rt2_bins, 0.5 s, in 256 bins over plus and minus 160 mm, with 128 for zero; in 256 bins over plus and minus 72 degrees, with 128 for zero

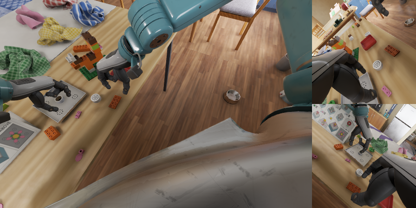R 404 -3 162, -14 14 -98, 68 73 1, 28, tips 16 17 124, 15 77 125, 6 44 74. L 471 192 112, -4 -1 -100, -69 72 2, 30, tips 15 -16 124, 15 -78 125, 6 -44 74. Base. Camera 147 -26 489, 42 -19 -89, -41 -91 0

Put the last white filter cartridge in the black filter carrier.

0 128 128 128 128 128 128 180 128 128 128 128 128 128 128 128 128 161 73 88 118 136 123 175 128 128 128 128 128 128 128 128 128 128 128 128
